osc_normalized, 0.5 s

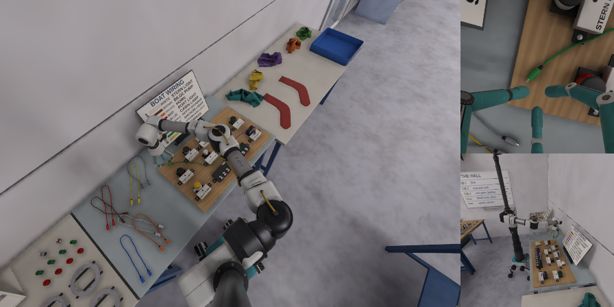R 651 -6 86, 0 0 -100, -100 1 0, 24, tips 0 -18 200, 16 9 199, -16 9 199. Base. Camera 34 -43 1106, 38 -27 -89, -59 -81 0

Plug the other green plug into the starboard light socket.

[0.000, -0.052, -0.014, 0.074, -0.105, 0.305, 0.73, 0.000, 0.000, 0.000, 0.000, 0.000, 0.000, 0.000, 0.000, 0.000, 0.000, 0.000, 0.000]
